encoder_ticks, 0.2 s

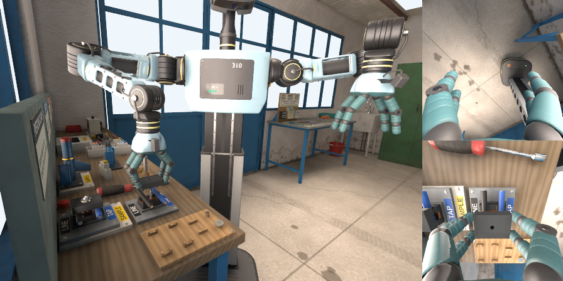R joints 97 56 -117 122 82 -70 -64, 389 -202 90, 0 0 -100, -64 77 0, 57, tips 18 -37 131, 19 36 131, -19 36 131, -19 -37 131. L joints 3 97 7 124 102 -94 124, 365 361 253, 0 0 -100, 0 -100 0, 112, tips 19 66 131, 19 -66 131, -19 -66 131, -19 66 131. Torso joints 780. Base. Camera 922 -12 327, -97 -4 -22, -5 100 3
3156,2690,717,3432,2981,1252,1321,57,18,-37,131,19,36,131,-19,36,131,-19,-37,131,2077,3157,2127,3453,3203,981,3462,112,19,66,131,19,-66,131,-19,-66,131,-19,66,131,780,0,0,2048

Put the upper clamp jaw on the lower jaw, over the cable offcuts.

3142,2685,711,3424,2968,1264,1324,42,18,-26,130,19,19,128,-19,18,128,-19,-19,128,2077,3157,2127,3453,3203,981,3462,112,19,66,131,19,-66,131,-19,-66,131,-19,66,131,780,0,0,2048
